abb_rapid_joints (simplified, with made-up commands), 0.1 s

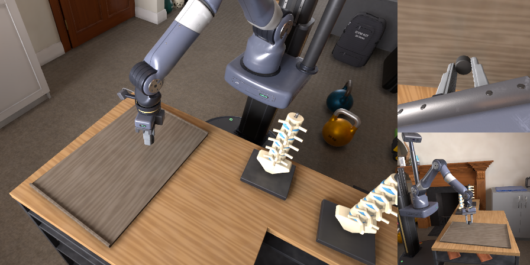R joints 11 58 71 0 51 -129, 587 -105 76, 1 0 -100, -88 -47 0, 29. Torso joints 461. Base. Camera 988 310 716, -59 -35 -73, -59 80 9
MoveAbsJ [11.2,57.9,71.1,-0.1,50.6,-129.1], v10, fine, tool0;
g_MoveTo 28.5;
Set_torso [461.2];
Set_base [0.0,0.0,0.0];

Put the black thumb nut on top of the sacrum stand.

MoveAbsJ [7.9,50.3,76.5,0.0,52.8,-132.8], v400, fine, tool0;
g_MoveTo 0.9;
Set_base [-0.2,0.2,0.0];
